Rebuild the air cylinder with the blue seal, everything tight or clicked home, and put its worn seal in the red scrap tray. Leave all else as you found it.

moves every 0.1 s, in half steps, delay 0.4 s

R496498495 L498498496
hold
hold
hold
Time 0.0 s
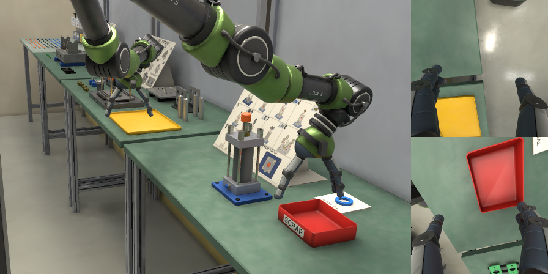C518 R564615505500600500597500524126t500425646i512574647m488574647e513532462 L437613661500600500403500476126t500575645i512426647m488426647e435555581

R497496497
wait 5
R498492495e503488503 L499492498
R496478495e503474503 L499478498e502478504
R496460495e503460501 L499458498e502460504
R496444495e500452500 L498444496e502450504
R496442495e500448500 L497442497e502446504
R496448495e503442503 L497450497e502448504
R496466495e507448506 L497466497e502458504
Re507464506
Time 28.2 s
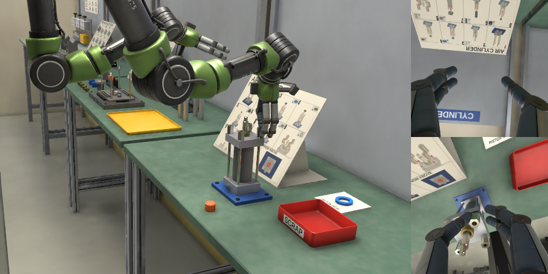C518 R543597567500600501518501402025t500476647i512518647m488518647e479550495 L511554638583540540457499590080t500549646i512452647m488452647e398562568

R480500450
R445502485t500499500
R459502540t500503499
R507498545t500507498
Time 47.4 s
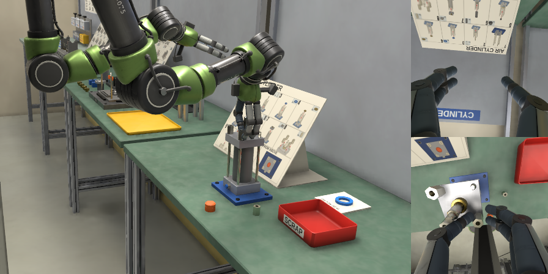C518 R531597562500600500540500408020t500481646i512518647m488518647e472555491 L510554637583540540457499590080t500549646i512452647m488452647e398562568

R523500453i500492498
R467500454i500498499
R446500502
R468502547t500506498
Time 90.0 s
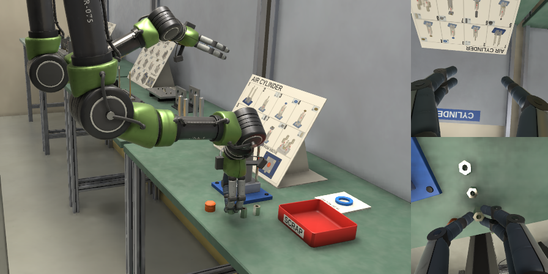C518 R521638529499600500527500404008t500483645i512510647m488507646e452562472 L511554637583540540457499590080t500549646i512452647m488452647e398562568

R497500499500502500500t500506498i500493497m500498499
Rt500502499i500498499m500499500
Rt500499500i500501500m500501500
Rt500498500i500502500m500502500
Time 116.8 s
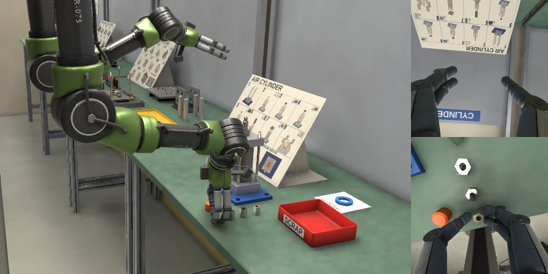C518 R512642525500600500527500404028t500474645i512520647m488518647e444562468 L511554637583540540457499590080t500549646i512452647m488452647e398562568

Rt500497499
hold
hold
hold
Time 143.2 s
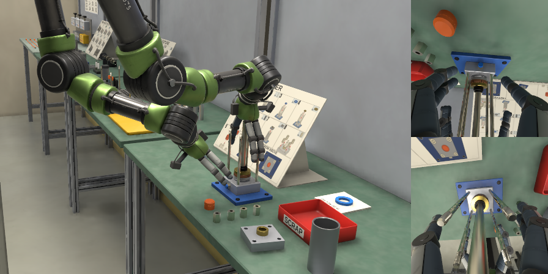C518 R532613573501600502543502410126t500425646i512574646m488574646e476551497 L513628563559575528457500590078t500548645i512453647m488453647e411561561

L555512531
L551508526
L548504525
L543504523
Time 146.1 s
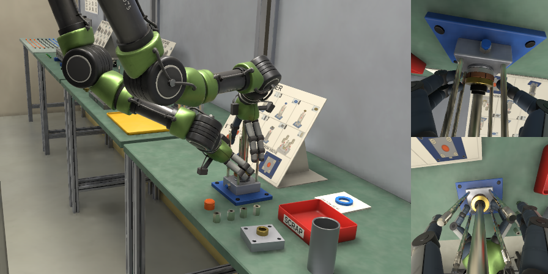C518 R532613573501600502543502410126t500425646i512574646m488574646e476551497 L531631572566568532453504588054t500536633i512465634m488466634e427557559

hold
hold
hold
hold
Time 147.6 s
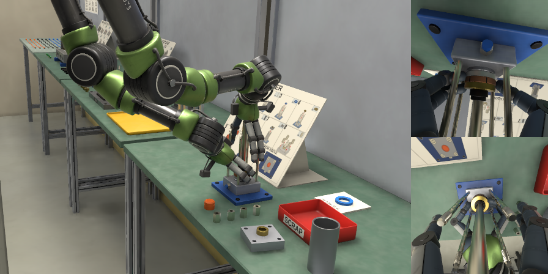C518 R532613573501600502543502410126t500425646i512574646m488574646e476551497 L533633573566568532453503588045t500534631i512472631m488473631e430555558

Lt500479489
hold
hold
hold
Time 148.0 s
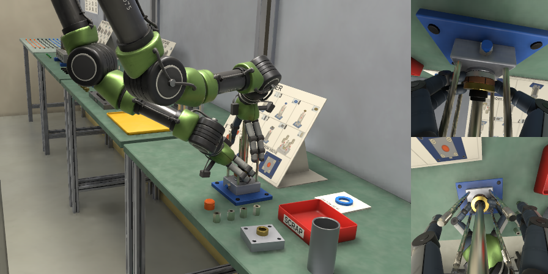C518 R532613573501600502543502410126t500425646i512574646m488574646e476551497 L533633573566568532453504588039t500529628i512472630m488473630e430555558

hold
L501498502
L501492502
L501490502
L501488502
L503486501
L501486502
L501492502
L501496502
L503496501
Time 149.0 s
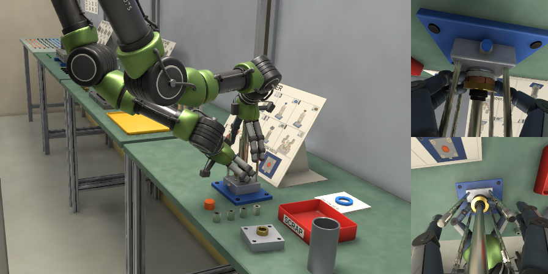C518 R532613573501600502543502410126t500425646i512574646m488574646e476551497 L533633573566568532453503588039t500529628i512472630m488473630e430556558

L503494501t500480490m500519491
L501494502
L501494502
hold
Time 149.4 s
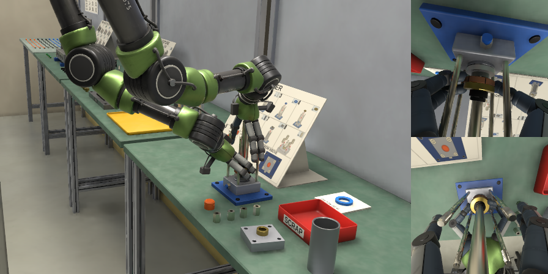C518 R532613573501600502543502410126t500425646i512574646m488574646e476551497 L533631573566568532453503588039t500529628i512473630m488473630e429556559

hold
hold
hold
L501504502t500489496i500510496m500510496
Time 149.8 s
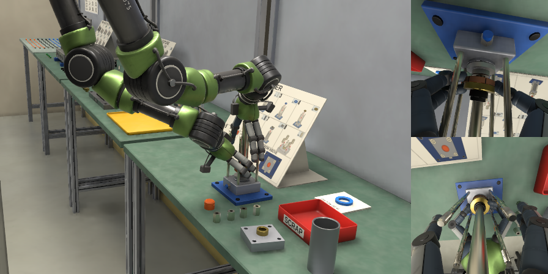C518 R532613573501600502543502410126t500425646i512574646m488574646e476551497 L533629573566568532453503588039t500529628i512473630m488473630e428556559

L503510501t500501500i500501500m500501500
L503510503i500499500m500499500
L503508503t500502501i500498500m500497500
Lt500502503i500496500m500496500
L501504502t500508510i500491508m500490508
L498504501t500512516i500482517m500480518
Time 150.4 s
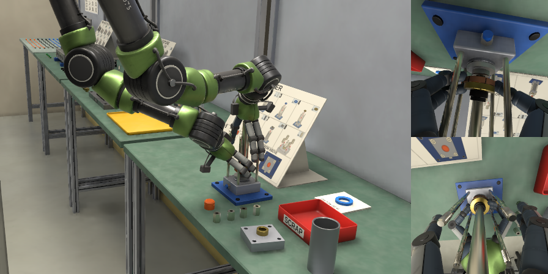C518 R532613573501600502543502410126t500425646i512574646m488574646e476551497 L533630573566568532453503588040t500530628i512472630m488473630e428556559

L495502498t500514513i500486514m500480516
L489500496m500486510
L489500496i500499502m500493504
L490502498m500502500
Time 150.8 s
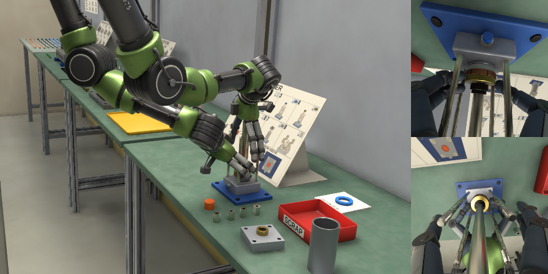C518 R532613573501600502543501410126t500425646i512574646m488574646e476551497 L533631573566568532453503588049t500534632i512468632m488468632e429556559

L496502500m500506498
hold
Lm500503498
hold
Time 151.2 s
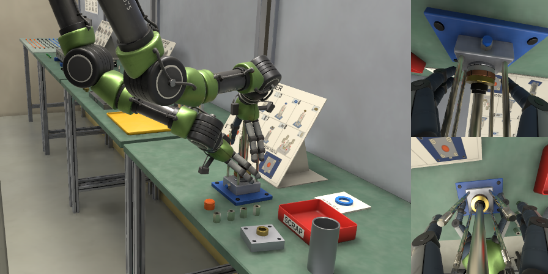C518 R532613573501600502543501410126t500425646i512574646m488574646e476551497 L532630572566568532453503588081t500548645i512453646m488446649e427556559

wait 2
R495508493t500508500i500491500m500491500 L483498492499502503500t500501500i500499500m500499500
R495484493496498502500t500512500i500487500m500487500 L464496483499502507500
R493464494499496494500t500511500i500488500m500488500 L440492472498504510500
R489450494505492482500t500510500i500489500m500489500 L426488465499504512500
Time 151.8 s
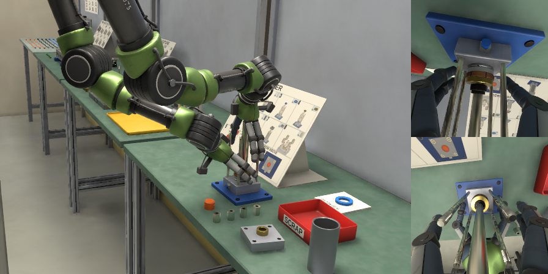C518 R532613573501600502543502410126t500425646i512574646m488574646e476551497 L531631572566568532453503588078t500548645i512453647m488453647e427557559

R482456493509488472500t500510500i500488500m500488500 L418486462499504512500
R477474493511486465500t500510499i500488500m500488500 L420488463499502512500
R480488494514484461500t500510499i500488500m500488500 L427494477488494503500
R482494495513484459500t500511500i500488500m500488500 L434500494480484494500
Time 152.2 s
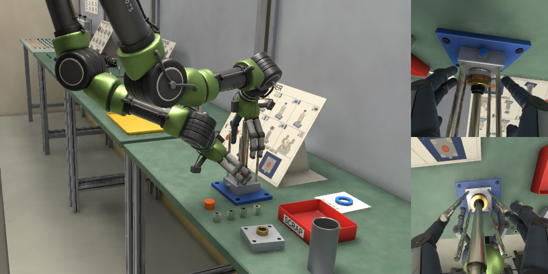C518 R532609572503600501544500410107t500437646i512561647m488561647e475552497 L525630569563571530455502589080t500549645i512453647m488452647e421559559

R485496496514484461500t500512500i500495500m500495500 L441498510474476485500
R487496495513484459500t500505500i500495500m500495500 L445490520472472482500
R486500493515486460500t500505500i500496500m500496500 L448478527474468481500
R487506495516486458500t500504500 L451470532476468480500
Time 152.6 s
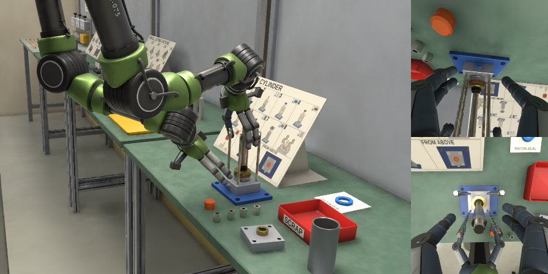C518 R529605571523597509552496414081t500449645i512547647m488547647e466557490 L511628564560575528454504589080t500549645i512453647m488452647e410561561

R489514496517490460500t500516498i500488499m500488499 L453462538480466478500
R496524500519492459500t500506500i500495500m500495500 L455460542481466478500
R503534501519496459500t500498500i500502500m500501500 L454458549481466478500
R507544501519498459500t500494500 L452458554481466478500
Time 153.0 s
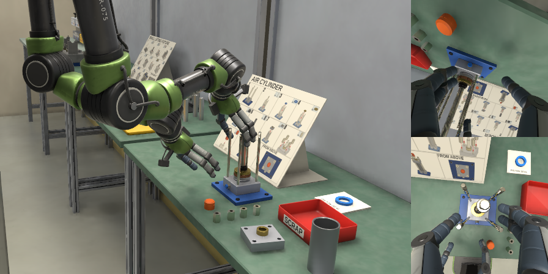C518 R527604571544588520558490419066t500458646i512540647m488540647e457560482 L502626568563573526441523577080t500549645i512453647m488452647e399562566

R510548502522500460500 L447456558482466479500
R510552502522500460500t500498500m500502500 L442456558482466479500
R509562500520500465500 L436458559481466478500
R505572502515500474500 L431460556481466478500
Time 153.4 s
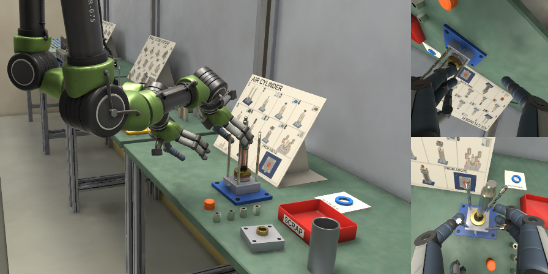C518 R527608571562572531558484420056t500463645i512536647m488536647e449562474 L494619575567568531431540560080t500549645i512453647m488452647e388562569

R502574499508500483500 L426462554481466478500
R501568497 L422464552481468478500
R501544497 L419464544481468476500
R499522498 L416464537479468477500
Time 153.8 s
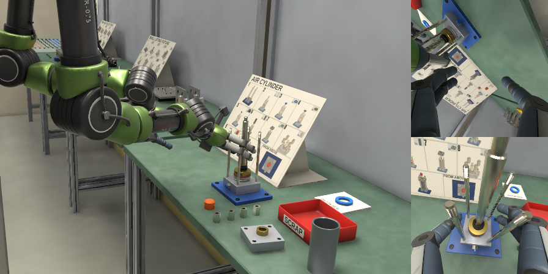C518 R530617572576552539554481418062t500459645i512539647m488538647e446562470 L484611586568563537427555540080t500549645i512453647m488452647e376560570

L419466529480470478500
L428470521483474481500
L453480512490482487500
hold
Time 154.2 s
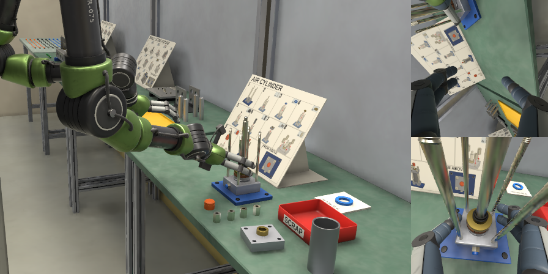C518 R530628572579547540553480418062t500459645i512539647m488538647e448562473 L471605595568559543429568518080t500549645i512453647m488452647e361556567

L494496501
hold
hold
hold
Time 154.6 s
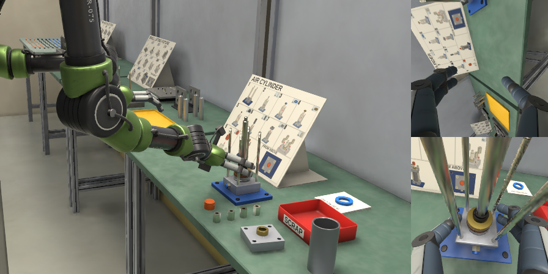C518 R530628572579547540553480418062t500459645i512539647m488538647e448562473 L460600599568556547435576502080t500549645i512453647m488452647e349550560

hold
hold
hold
L498500496
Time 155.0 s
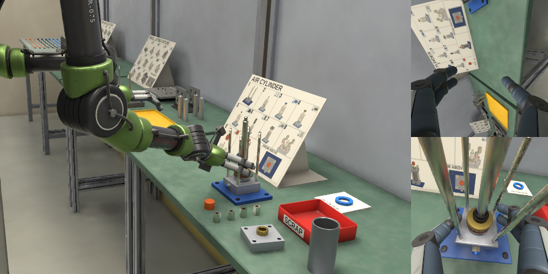C518 R530628572579547540553480418062t500459645i512539647m488538647e448562473 L460600599568556547436576501080t500549645i512453647m488452647e348549560

L496500495
hold
hold
hold
R502500499t500502500i500498500m500498500
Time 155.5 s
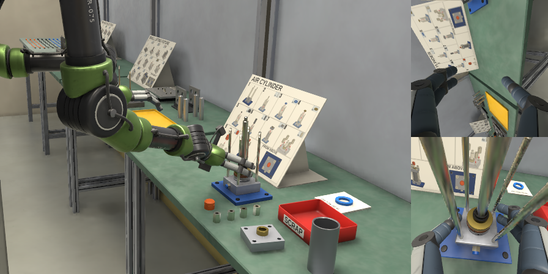C518 R530628572579547540553480418062t500459645i512539647m488538647e448562473 L460600599568556548436577501080t500549645i512453647m488452647e348549560

R503500501502502499500t500510500i500490500m500490500
R503500501t500512500i500488500m500488500
Rt500505500i500497500m500498500
Rt500504499i500497499m500497499
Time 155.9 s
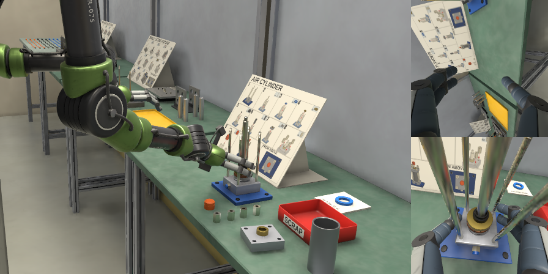C518 R530628572579547540553480418062t500459645i512539647m488538647e448562473 L459600598568556547436576501080t500549645i512453647m488452647e348549560

R499500498t500507499i500495499m500494499
Rt500509498i500492499m500491499
hold
Rt500508498i500495499m500491498
hold
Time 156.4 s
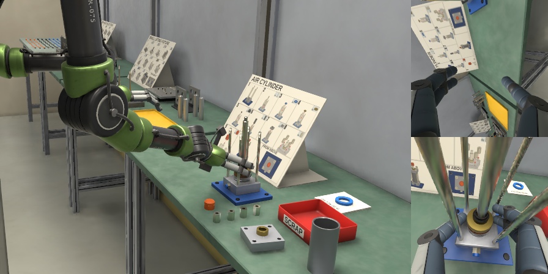C518 R531628573579547539552481417045t500469645i512531647m488531647e448562474 L459600599568556547436576501080t500549645i512453647m488452647e348549560

Ri500498500m500490498
hold
hold
R499482498
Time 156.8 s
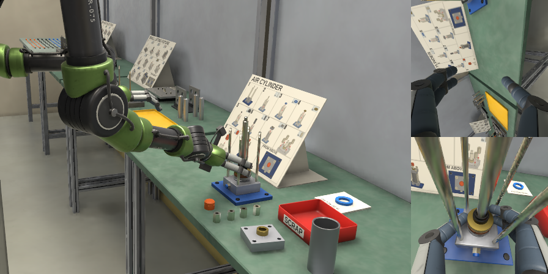C518 R531628573579546539552481417038t500472645i512524646m488529647e448562474 L459600598568556547436576501080t500549645i512453647m488452647e348549560

R499462498
R500438500500500500500
R499424498
R499406498
R499392498
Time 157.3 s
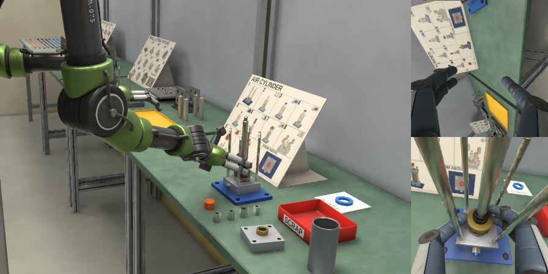C518 R531627573579547539553481417037t500472645i512523646m488529646e448562474 L459600599568556547436576501080t500549645i512453647m488452647e348549560

R499380498
R499376498
R499376498
R499382492
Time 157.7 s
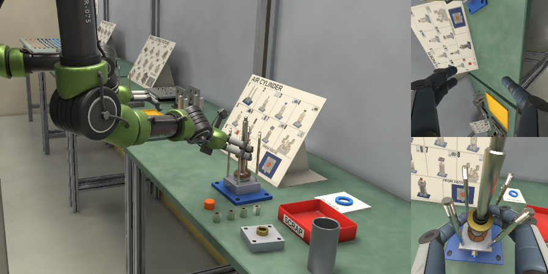C518 R531613573579547540553481417037t500472645i512523646m488529646e446562470 L459600598568556547436576501080t500549645i512453647m488452647e348549560

R505410472t500508499i500498500
R510444443
R517484414
R521510393
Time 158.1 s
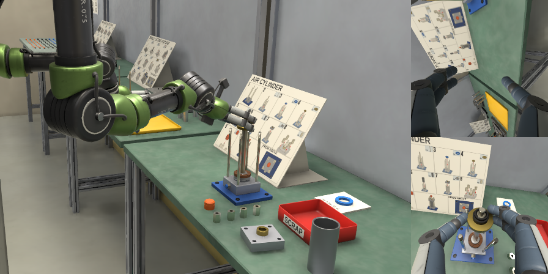C518 R531592573579547540553481417036t500472645i512522645m488529646e444562467 L459600599568556547436576501080t500549645i512453647m488452647e348549560

R520530382
R520540380
R517548384t500506499i500501500m500492499
R515556389t500505499
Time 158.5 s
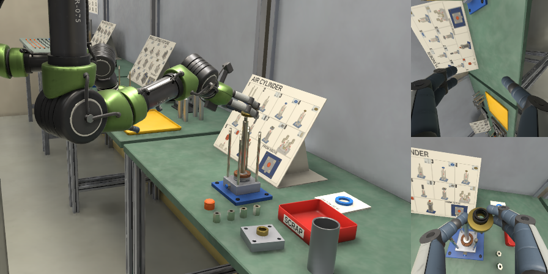C518 R533584563579547540553481417035t500473645i512521645m488529647e440562464 L459600599568556547436576501080t500549645i512453647m488452647e348549560

R513566394
R510572398t500504499i500501500
R507578401i500501500m500491498
R505580402
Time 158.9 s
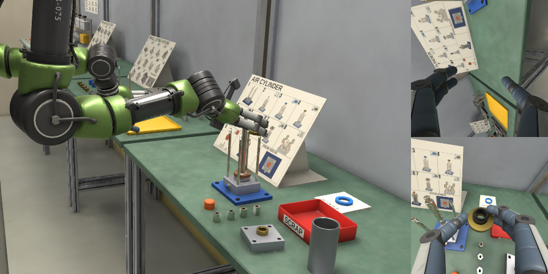C518 R536591542579547540553481417036t500473645i512521646m488529647e431561458 L459600598568556547436576501080t500549645i512453647m488452647e348549560

R506580404t500505499
R506580404t500507499i500499500m500490498
R506580410t500508498
R504580420t500509498i500497500m500489498
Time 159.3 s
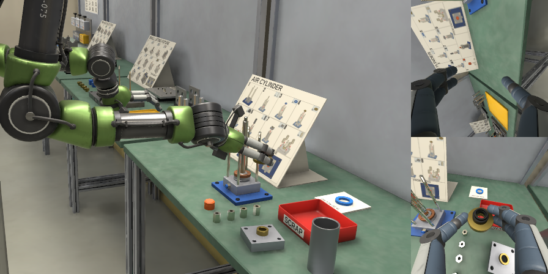C518 R538604524579547540553481417037t500472645i512522646m488529647e423560460 L459600598568556547436576501080t500549645i512453647m488452647e348549560

R498578440t500508498i500498500m500490498
R491574460t500506499i500499500
R489570479t500505499i500501500m500492498
R489562490t500503499i500503500
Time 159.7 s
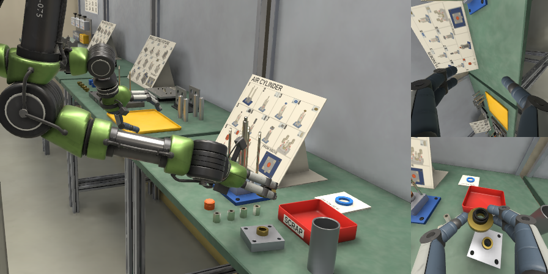C518 R539618508579546540553481417036t500473645i512522646m488529647e422560465 L459600598568556547436576501080t500549645i512453647m488452647e348549560

R491542495t500502500m500493499
Ri500503501m500494499
Rt500506499i500499500m500492498
Rt500510497i500497499m500490498
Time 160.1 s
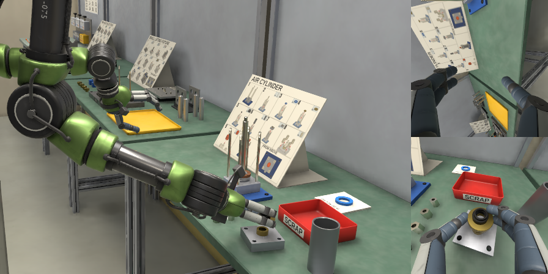C518 R538631501579546540553481417036t500472645i512521646m488529647e427561468 L459600598568556547436576501080t500549645i512453647m488452647e348549560

hold
Rt500508498m500491498
Rt500506499
R499500498i500500501
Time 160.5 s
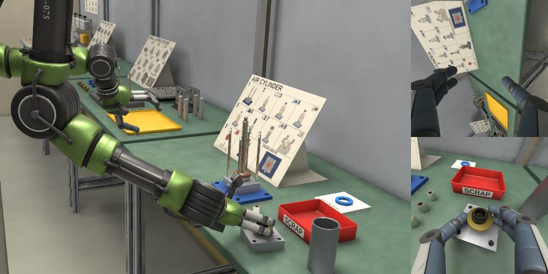C518 R537635501579546539552481417037t500472646i512523646m488528647e428561468 L459600598568556548436576501080t500549645i512453647m488452647e348549560

Rm500490498
hold
Rt500506499i500501500m500492498
Rt500504499m500494499
Rt500501500m500498500
Rt500499500m500501500
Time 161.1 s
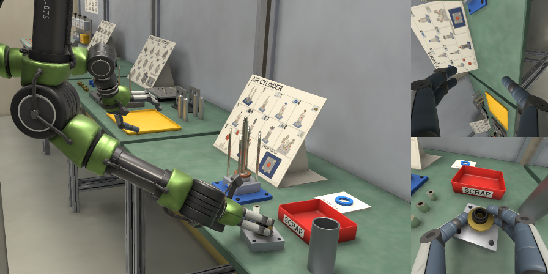C518 R537635501579547539553481417037t500472645i512522646m488529647e428561468 L459600598568556548436576501080t500549645i512453647m488452647e348549560

Rt500498500i500502500m500502500
Rt500497500i500503500m500503500
Rt500496500i500505500m500504500
Rt500488500i500516501m500511500
Rt500481500i500523501m500518500
Ri500521501m500514500
Ri500513500
Rm500503499
hold
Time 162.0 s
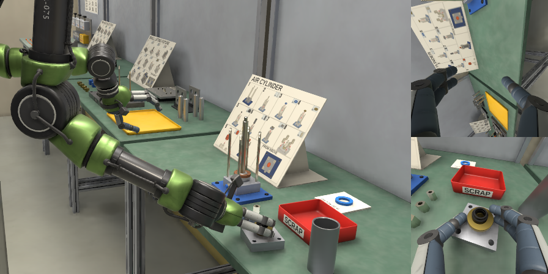C518 R537635501579547539553481417048t500466646i512528646m488535647e428561468 L459600598568556548436576501080t500549645i512453647m488452647e348549560

hold
hold
hold
hold
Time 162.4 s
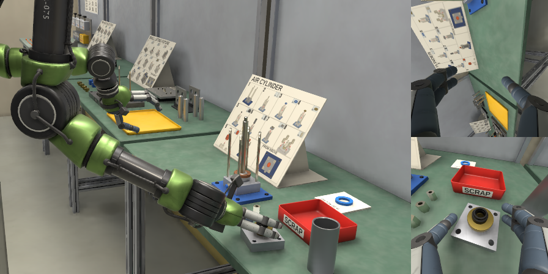C518 R537635501579547539553481417081t500450646i512548647m488549647e428561468 L459600598568556548436576501080t500549645i512453647m488452647e348549560

R500494500
R505476502
R511456506
R512436519
R505432537
R485446566500498500500
R463470590
R450486605
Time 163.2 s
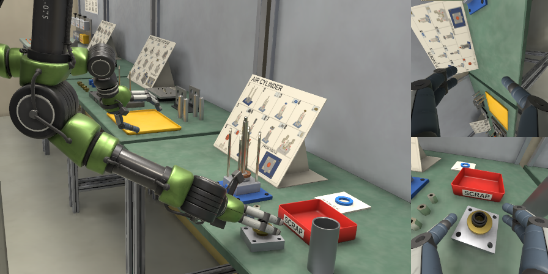C518 R538631501579547539553481417082t500450646i512548647m488549646e427561468 L459600598568556548436576501080t500549645i512453647m488452647e348549560

R442494611
R442498613
R440504612
R439510610
